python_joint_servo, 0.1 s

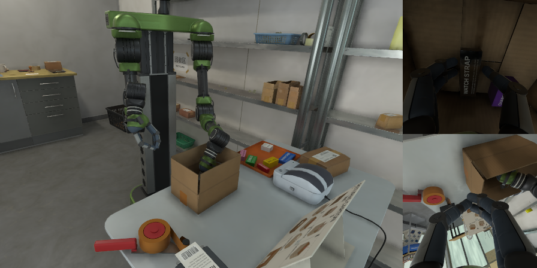R joints 13 4 134 -11 -106 -105, 509 -273 257, 45 38 -81, -20 92 33, 0, tips 0 -4 144, 12 3 146, -12 6 146. L joints -22 20 74 34 -73 119, 566 -40 26, 0 1 -100, 19 -98 -1, 45, tips 0 32 145, 12 -30 146, -12 -31 147. Torso joints 558. Base. Camera 1298 -577 666, -76 52 -39, 55 84 4
right.servo_j([0.226, 0.073, 2.347, -0.195, -1.843, -1.838])
right.gripper.move(0.000)
right.move_thumb(0.000, -0.004, 0.144)
right.move_index(0.012, 0.003, 0.146)
right.move_middle(-0.012, 0.006, 0.146)
left.servo_j([-0.387, 0.351, 1.298, 0.592, -1.278, 2.079])
left.gripper.move(0.045)
left.move_thumb(0.000, 0.032, 0.145)
left.move_index(0.012, -0.030, 0.146)
left.move_middle(-0.012, -0.031, 0.147)
torso.move(0.558)
base.move(0.000, 0.000, 0.000)

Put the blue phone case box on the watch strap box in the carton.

right.move_thumb(0.000, -0.003, 0.144)
right.move_index(0.012, 0.002, 0.145)
left.servo_j([-0.387, 0.351, 1.349, 0.585, -1.320, 2.108])
left.move_middle(-0.012, -0.030, 0.147)
